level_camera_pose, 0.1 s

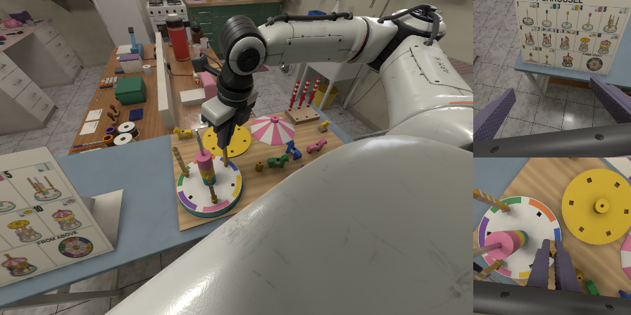R -38 336 322, -18 97 15, 66 1 75, 9. L -433 146 -200, -39 76 51, 80 0 60, 128. Base. Head -37 52. Camera 497, 0 78 62, 100 0 0
R490584330482597515566501575009 L392537200461576551580500560128 B500500500 E500500

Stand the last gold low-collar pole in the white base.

R491586330482597515566501575000 E501500
